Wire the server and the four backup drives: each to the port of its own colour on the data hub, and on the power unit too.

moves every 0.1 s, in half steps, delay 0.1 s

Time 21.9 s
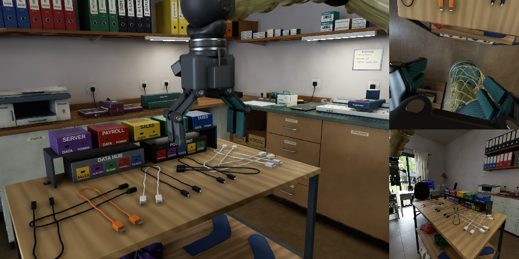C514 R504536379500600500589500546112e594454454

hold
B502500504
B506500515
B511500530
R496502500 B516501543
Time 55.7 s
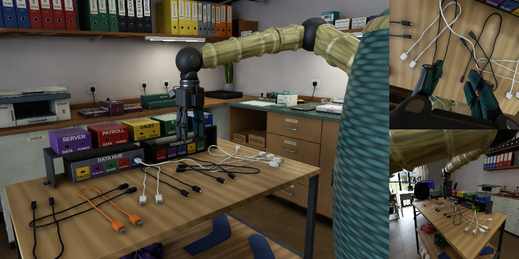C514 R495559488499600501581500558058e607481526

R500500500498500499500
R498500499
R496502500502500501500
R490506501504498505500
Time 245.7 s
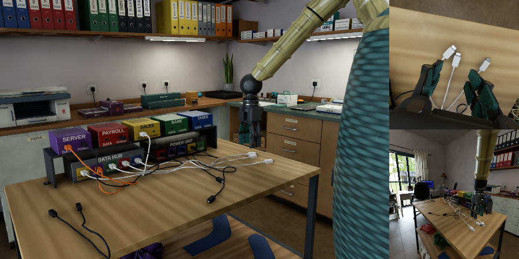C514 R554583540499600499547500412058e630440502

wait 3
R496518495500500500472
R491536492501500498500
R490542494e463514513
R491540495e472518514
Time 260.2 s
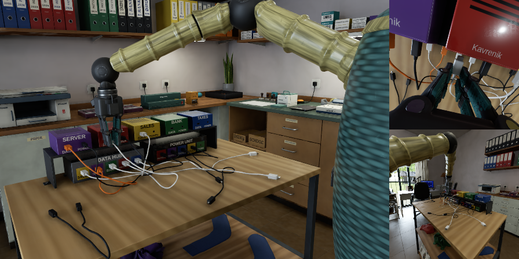C514 R428565493500600500581500558017e540465488

R495496509
R495500509502498501500
R494500506
R494498506
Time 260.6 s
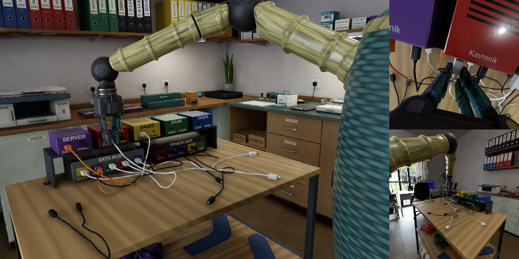C514 R427564495500600501581500559017e540466488

R494498506
hold
hold
R493498508
R490498513
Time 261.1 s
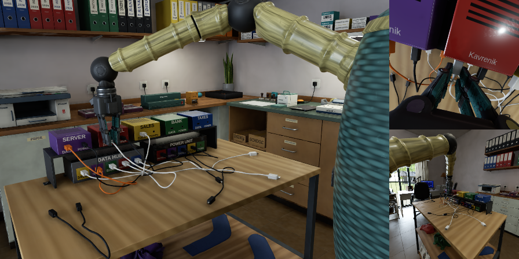C514 R426564495500600500581500559017e539467488

R489500515501500503500
R489500515
R490500513
hold
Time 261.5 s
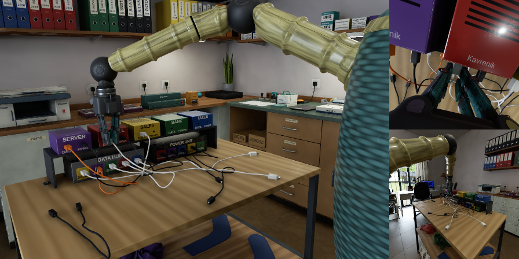C514 R426564496500600500581500559017e539468488

hold
R494500506
R499500502502500501515
R499500502502500501500
R500498500
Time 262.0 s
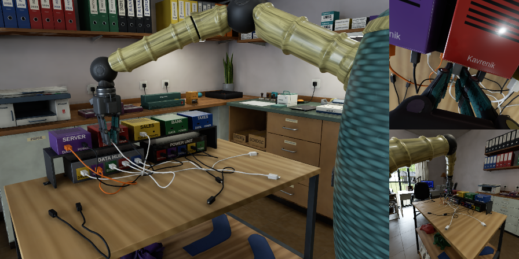C514 R426564496500600500581500559022e539467488

hold
R503496495
R512486482
R527470465
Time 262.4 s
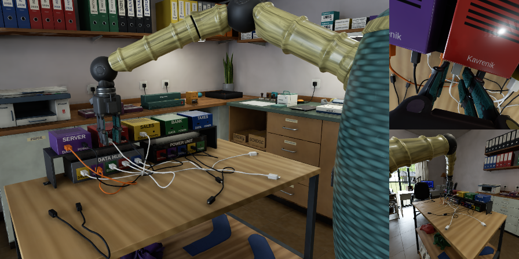C514 R426564496500600501581500559032e539466488

R543456451500504500500e542448498
R559456448500514500500e551442499
R583480466500536500500e564436501
R606506486500558500526e572434502
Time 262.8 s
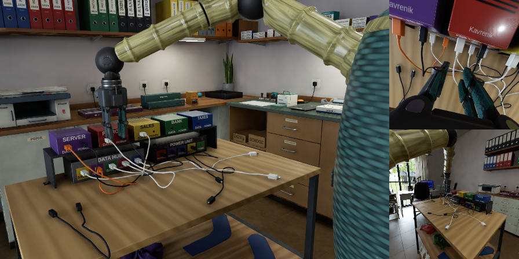C514 R435556487499600501584500555032e547456487

R620520498498570499500
R623524505498576499500
R625528506499578497500e567440483
R625528506499578497500e562444480
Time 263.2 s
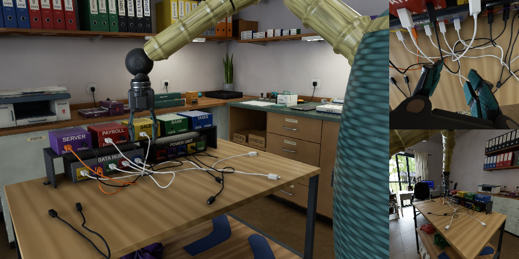C514 R459559485499600501600501508058e564441485

R625528506499578497500e555444471
R625528506499578497500e548444463
R623528505499578497500e542448457
R623526505501578498500e537452454
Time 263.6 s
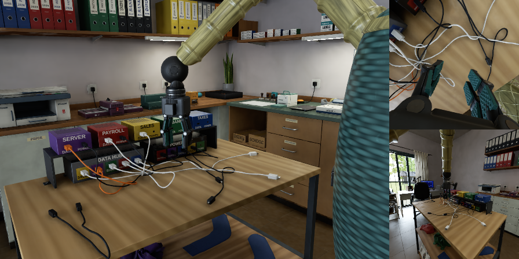C514 R487566486500600501587501451058e576428479

R623526505501578498500e531456453
R623528505501578498500e522460453
R622528507499578497500e516466451
R623528505499578497500e494468437
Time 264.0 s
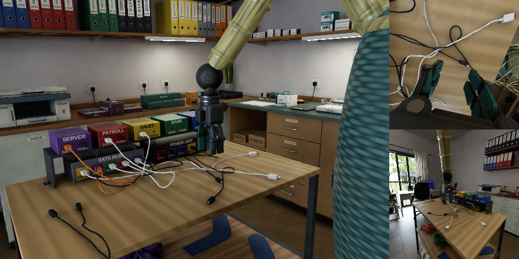C514 R514572488500600501544501410058e584418469

R622528504501576498500e470470426
R619526505501574498500e462478433
R612524505501570498500e466490451
R600522506501562498500e480496475
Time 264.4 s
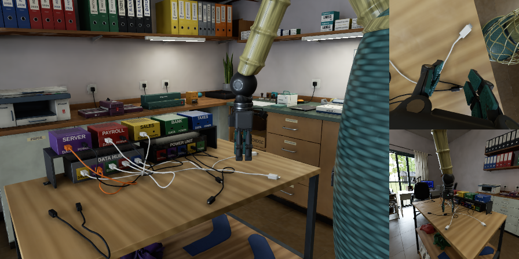C514 R541579488500600500486500401058e581412456

R575516505499548497500
R549510502499532497500
R522506501501514498500
R505502498501504498500
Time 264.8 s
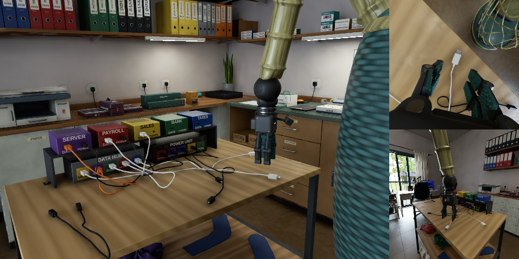C514 R559582490500600499451499413058e580412455

hold
hold
hold
hold
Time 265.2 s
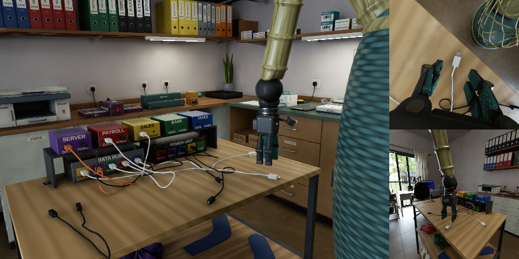C514 R559583490500600499449500414058e580412454

hold
R500516500500500500474
R501532498
R501538498502498501500
R498536499
